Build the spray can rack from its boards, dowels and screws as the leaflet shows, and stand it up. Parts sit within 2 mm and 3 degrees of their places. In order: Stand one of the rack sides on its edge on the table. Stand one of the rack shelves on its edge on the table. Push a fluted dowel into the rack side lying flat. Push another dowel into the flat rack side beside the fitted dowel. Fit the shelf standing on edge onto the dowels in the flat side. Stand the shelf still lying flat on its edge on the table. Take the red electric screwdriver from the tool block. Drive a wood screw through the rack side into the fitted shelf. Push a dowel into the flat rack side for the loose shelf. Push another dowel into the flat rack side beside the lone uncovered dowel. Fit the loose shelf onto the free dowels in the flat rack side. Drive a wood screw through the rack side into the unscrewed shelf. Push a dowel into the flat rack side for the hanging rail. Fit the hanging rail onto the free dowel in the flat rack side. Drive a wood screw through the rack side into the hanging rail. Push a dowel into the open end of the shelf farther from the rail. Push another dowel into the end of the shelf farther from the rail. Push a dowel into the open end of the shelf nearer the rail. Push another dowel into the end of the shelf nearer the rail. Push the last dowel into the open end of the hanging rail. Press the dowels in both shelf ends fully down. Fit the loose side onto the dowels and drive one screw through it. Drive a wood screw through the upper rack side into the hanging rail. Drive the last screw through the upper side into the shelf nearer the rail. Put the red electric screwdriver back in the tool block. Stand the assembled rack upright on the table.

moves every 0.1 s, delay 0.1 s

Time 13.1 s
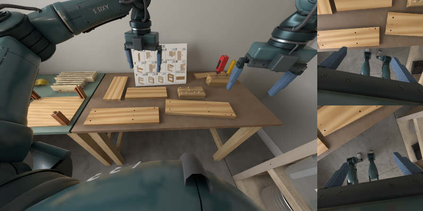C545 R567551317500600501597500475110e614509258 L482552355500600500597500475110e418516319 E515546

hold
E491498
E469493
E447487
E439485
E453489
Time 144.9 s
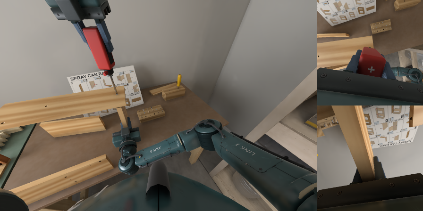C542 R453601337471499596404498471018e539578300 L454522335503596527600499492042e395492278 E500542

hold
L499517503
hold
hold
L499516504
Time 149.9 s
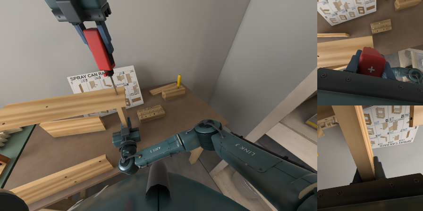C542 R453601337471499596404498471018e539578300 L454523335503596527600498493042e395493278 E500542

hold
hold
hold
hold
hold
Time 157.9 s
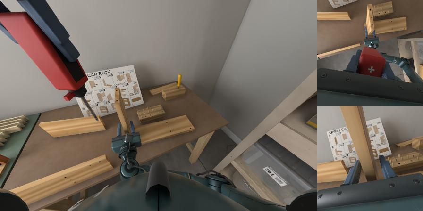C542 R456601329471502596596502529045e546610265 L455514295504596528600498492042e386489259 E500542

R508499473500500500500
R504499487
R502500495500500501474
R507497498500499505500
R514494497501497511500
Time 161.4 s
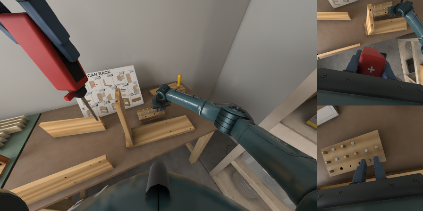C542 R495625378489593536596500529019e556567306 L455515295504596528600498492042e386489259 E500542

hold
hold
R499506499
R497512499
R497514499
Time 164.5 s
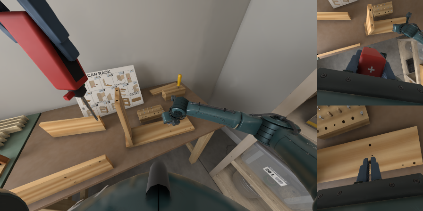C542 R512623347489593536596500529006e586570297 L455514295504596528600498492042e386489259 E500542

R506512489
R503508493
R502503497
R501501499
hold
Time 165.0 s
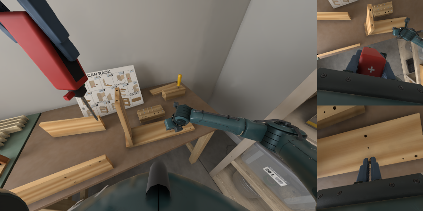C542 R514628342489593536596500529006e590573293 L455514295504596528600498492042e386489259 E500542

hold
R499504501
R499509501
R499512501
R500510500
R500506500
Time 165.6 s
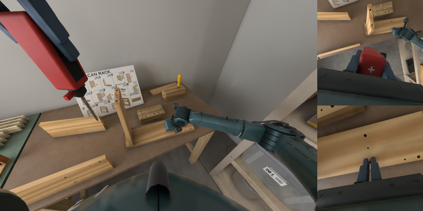C542 R514631343489593536596500529006e589574293 L455514295504596528600498492042e386489259 E500542

R500503500500500500510
R500503500499500500507
R500502500
R500499500500500500500
R500498500
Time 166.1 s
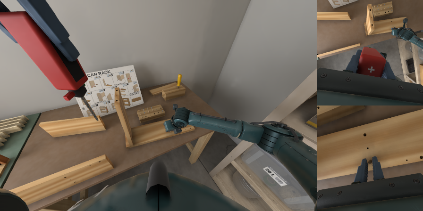C542 R514633343489593536596500529013e589575293 L455514295504596528600498492042e386489259 E500542

R500491500
R500485500
R500487500500500500487
hold
hold
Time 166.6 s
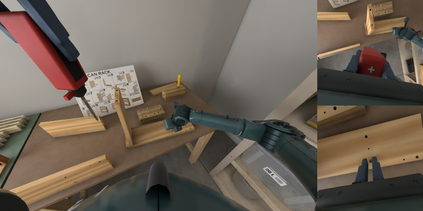C542 R514628343489593536596500529007e589573293 L455514295504596528600498492042e386489259 E500542

hold
R500504500
R500511500
R500516500
R501518499e498504498
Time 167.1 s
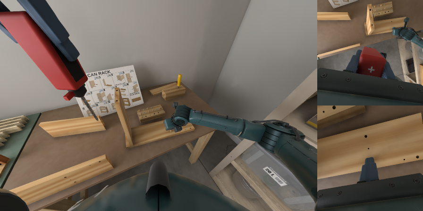C542 R514630343489593536596500529000e589574293 L455514295504596528600498492042e386489259 E500542

R501519499
hold
R501516499
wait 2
R501510499
R500504500498500499519
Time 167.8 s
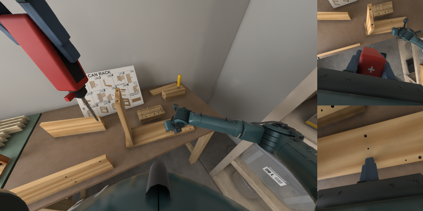C542 R514632344489592538596500529000e589574293 L455515295504596528600498492042e385489259 E500542

R499494503
R498485511
R491483527
R486490541
R484496548
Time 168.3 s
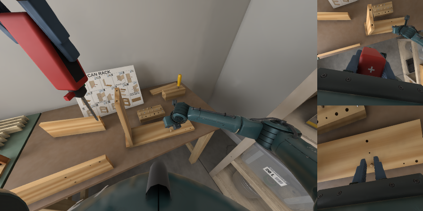C542 R512627348489593536596500529019e586572296 L455514295504596528600498492042e385489259 E500542

R483496549e464491518
R484497548e461490517
R484496547e459490514
R486497542e460491510
R488497536e461490508
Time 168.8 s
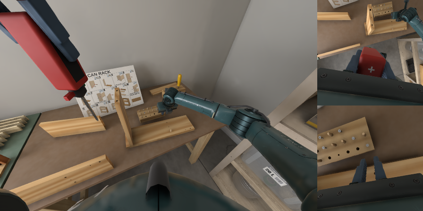C542 R504625373489593535596500529019e567568304 L455514295504596528600498492042e386489259 E500542

R491498529
R493498523
R495499516
R497499510
hold
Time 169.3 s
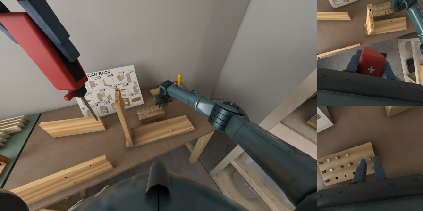C542 R499625386489593535596500529019e549564307 L455514295504596528600498492042e386489259 E500542

hold
hold
hold
R500507500
R500513499
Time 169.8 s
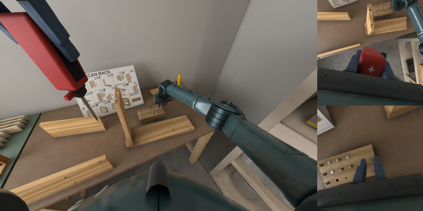C542 R499625388489593536596500529019e547563307 L455515295504596528600498492042e386489259 E500542

R500515499
R500512499
R500507500501500501500
hold
hold
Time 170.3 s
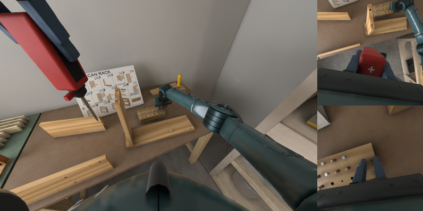C542 R499630387489593536596500529019e546566306 L455515295504596528600498492042e386489259 E500542

R499500499500500500481
hold
R500500500
hold
hold
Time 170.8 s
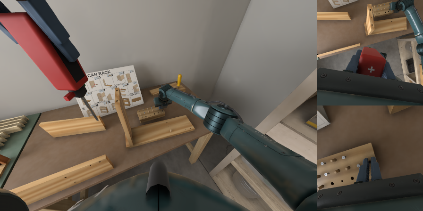C542 R499630387489592536596500529006e546566306 L455515295504596528600498492042e386489259 E500542

hold
hold
hold
R500493500
R500485499
R502475495
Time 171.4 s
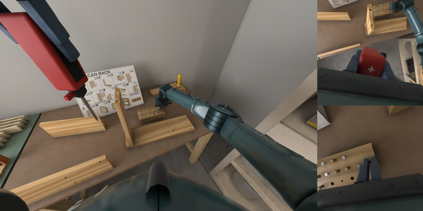C542 R498630387489592536596500529006e546566306 L455515295504596528600498492042e386489259 E500542

R505469489
R509467477
R512471466499500500500e547494498
R514487461e543499495
R513504462
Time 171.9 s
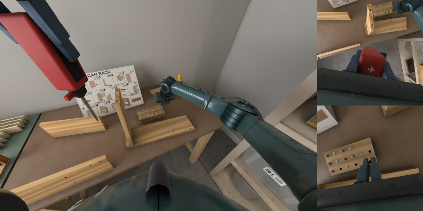C542 R502615379489592537596500529006e563563307 L455515295504596528600498492042e386489259 E500542

R512521467
R510530472
R508529478
R506523483
R504515489
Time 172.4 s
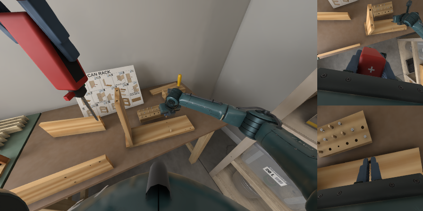C542 R508623363489593536596500529006e577569301 L455514295504596528600498492042e386489259 E500542

R502510493
R501504497
hold
hold
R499505500
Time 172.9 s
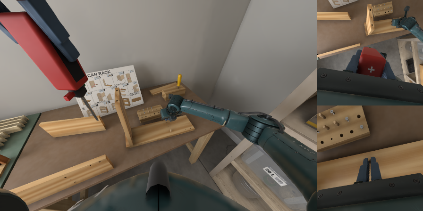C542 R509628359489593536596500529006e579571299 L455514295504596528600498492042e386489259 E500542

R499509500
R499511500
R500510501
R500506500
R500502500500500500510
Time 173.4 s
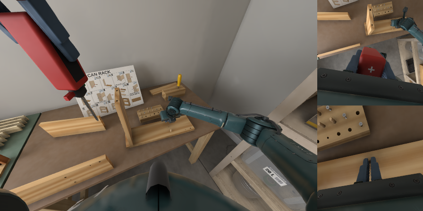C542 R508632360489593536596500529006e578573299 L455514295504596528600498492042e386489259 E500542

R500502500500500500507
hold
hold
R500498499
R500491500
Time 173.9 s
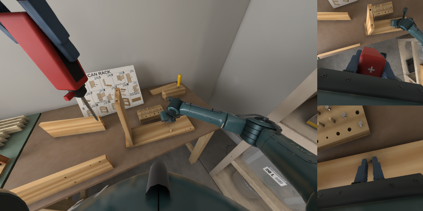C542 R508632359489592536596500529013e578573299 L455514295504596528600498492042e386489259 E500542

R501485500
R501488500
hold
hold
R500500500500500500487
hold
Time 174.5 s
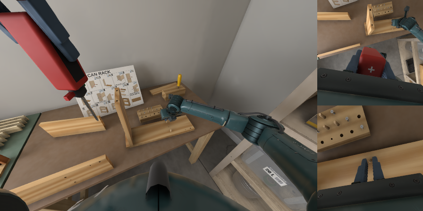C542 R509628359489592536596500529013e579572299 L455514295504596528600498492042e386489259 E500542

hold
hold
R500501500
R500507500e498499501
R500514500
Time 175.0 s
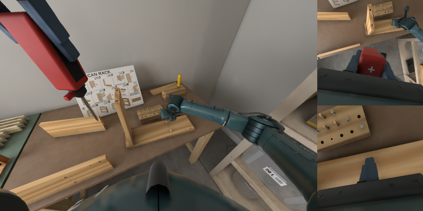C542 R509628359489592536596501529000e579572299 L455514295504596528600498492042e386489259 E500542

R500516500
R500519499
R500518500
R500515500498500499500
hold
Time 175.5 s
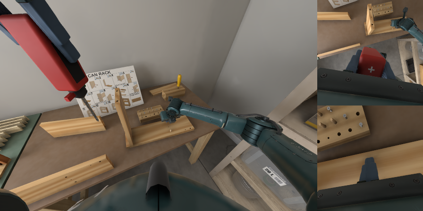C542 R508632360488592538596500529000e578573299 L455515295504596528600498492042e385489259 E500542

hold
R500507500 L509496507
R501499500 L519493512
R500491500 L530492519
R500484500 L533495522500500501500e531484517
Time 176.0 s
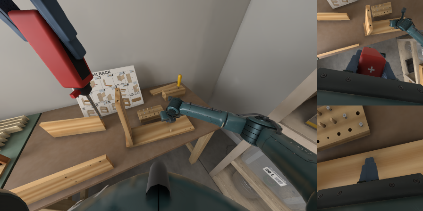C542 R509632359489593536596500529000e578573299 L458513297504596528600498492042e389487261 E500542

R500486500 L525509528e524492519
L513524535e512503520
L504534539e504511521
L501538539e502514522
R500500499 L501539538500500500500e503515522
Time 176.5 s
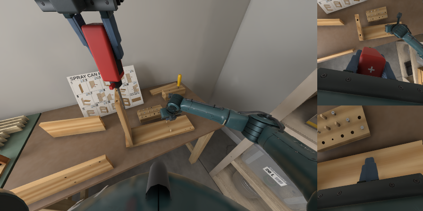C542 R509627359489593536596500529000e578571300 L469520312503596527600499492042e399485271 E500542

L501539539e505515522
L500540540e506515522
L500539539500500500500e507516522
L500539539e509517522
L500539539500500501500e511518522
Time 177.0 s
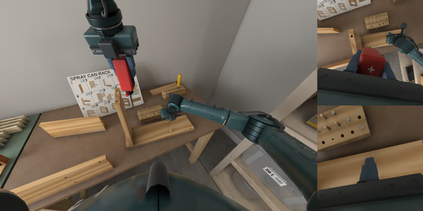C542 R509627359489593536596500529000e578571299 L470541332503596527600499493042e401493283 E500542

L500539539e512519522
L501539539e513520522
L500539539e514521521
L500538539500500500500
L500538539
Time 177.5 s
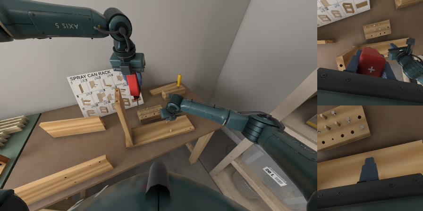C542 R509627359489593536596500529000e578571300 L470562353502596526600500493042e408503294 E500542

L500537538
L500534535
L500530530
L500524524
L500518519500500501500
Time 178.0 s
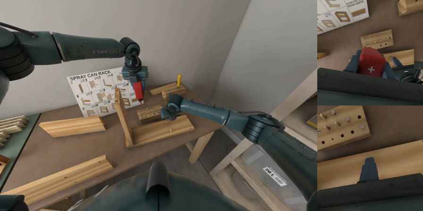C542 R509627359489593536596500529000e578571299 L471582373502597526600500493042e419518305 E500542

L500511513
L500506508
L500502503
hold
hold
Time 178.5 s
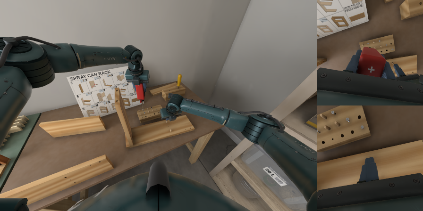C542 R509627359489593536596500529000e578571299 L471587378501597526600501493042e422521307 E500542

hold
hold
hold
L499498499
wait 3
L503500499
L505502498
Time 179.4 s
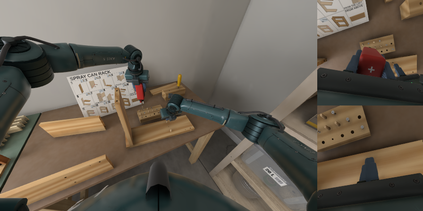C542 R509627359489593536596500529000e578571299 L470586377501597526600501493042e422521306 E500542

L506503498
L504502499
L503501499
hold
L501500499
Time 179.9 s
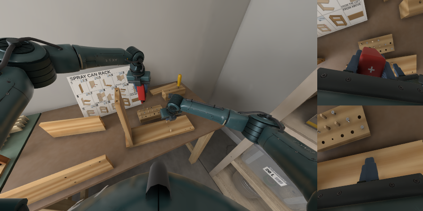C542 R509627359489593536596500529000e578571299 L473588377501597526600501493042e423522307 E500542

hold
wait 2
L500502500
L500505501
L500507501
L500505500
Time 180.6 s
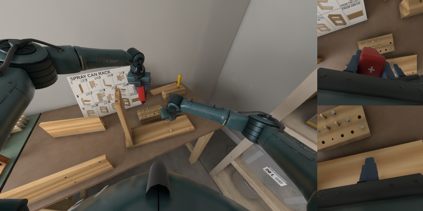C542 R509627359489593536596500529000e578571300 L473589377501597526600501493042e423522307 E500542

L500505499
L500507500
hold
hold
hold
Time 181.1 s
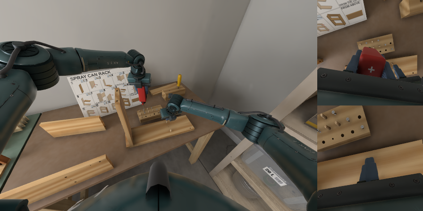C542 R509627359489593536596500529000e578571300 L473590377502597526600500493042e424523308 E500542

L499504500
L499497499
L499489500
L500482501
L500479500
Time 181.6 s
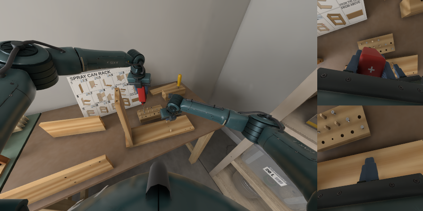C542 R509627359489593536596500529000e578571299 L473590377501597525600501493042e423522307 E500542

L501482499e502489498
L500484500e502490498
L500483500e502491498
L500482500
L500485500
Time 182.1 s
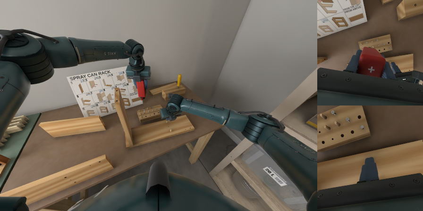C542 R509627359489593536596500529000e578571300 L473581377501597525600501493042e424518306 E500542

L500490500
hold
hold
hold
R502491502499496499540 L492491495
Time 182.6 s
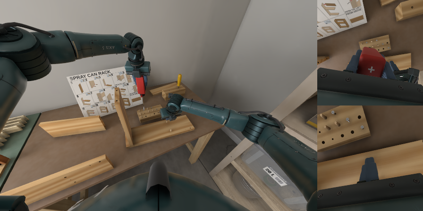C542 R509627359489593536596500529000e578571300 L473576377501597526600501493042e424516305 E500542

R505481505497491498540 L483482491
R510468509494484495540 L472470486
R512460510492479493540 L465464482
R514453512491476493500e495465513 L461460480
R514453512491476492500 L460460479
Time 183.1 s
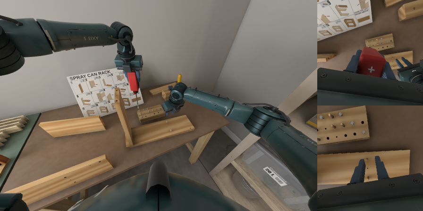C542 R512615362489596527588497548030e579563302 L463566372501597526600501493042e413510300 E500542

R515453513491476492500 L461460480
R515454512491476492500 L461460480
R515453512492477493500 L464463482
R515453512493479493500 L469467483
R515453513494484495500 L475474487e487492483
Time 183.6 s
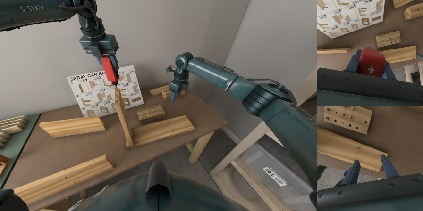C542 R520591369495600507559498581052e572546308 L443546362501597526600501492042e397504288 E500542

R514455514496489496500 L480479490
R513459513498494498500 L486485493
R511464511 L492490495
R509472509
R508478507 L499498500
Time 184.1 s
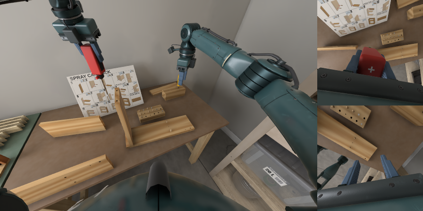C542 R527569375500600499544501590052e560531310 L433537357501597526600501493042e392501282 E500542

R505486505 L500499500
R503491503
R502496502
R501498501 L500499500
hold
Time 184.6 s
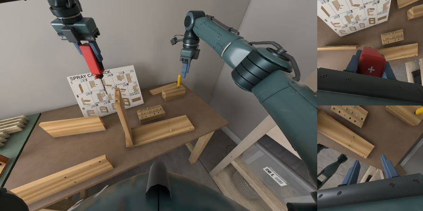C542 R529562378500600500544501590052e555526310 L433536357501597526600501492042e392501281 E500542

hold
hold
B500502504
B499507510
B499512518
B498517525
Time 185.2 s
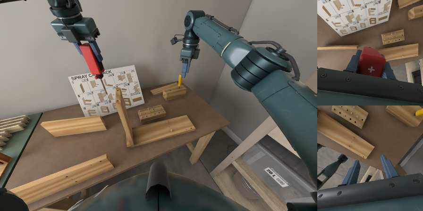C542 R529562378500600500544500590052e554526310 L433536357501597526600501492042e391501281 E500542

B497521532
B496526538
B496530543
B496533548
B495535552
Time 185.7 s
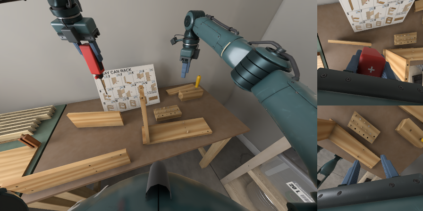C542 R529562378500600500544500590052e555526310 L433536357501597526600501492042e392501281 E500542

B494536555
B494538557
B494539558
B494539558
B494537556
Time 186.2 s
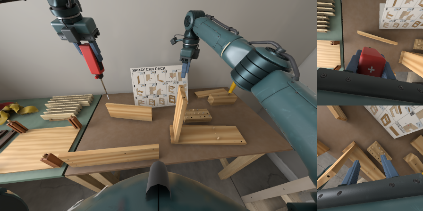C542 R529562378500600500544500590052e555526310 L433536357501597526600501492042e392501281 E500542

B494536554
B495534550
B496531546
B496528542
B496524537
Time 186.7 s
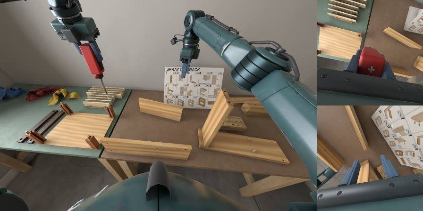C542 R529562378500600500544500590052e552526310 L433537357501597526600501492042e390501280 E500542

B497520530
B498515523
B499511515
B500505508
hold
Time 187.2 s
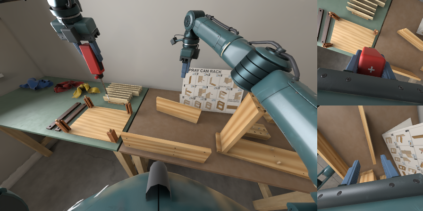C542 R529562378500600500544500590052e555526310 L433537357501597526600501492042e392501281 E500542

hold
hold
hold
R499501500
R500511500
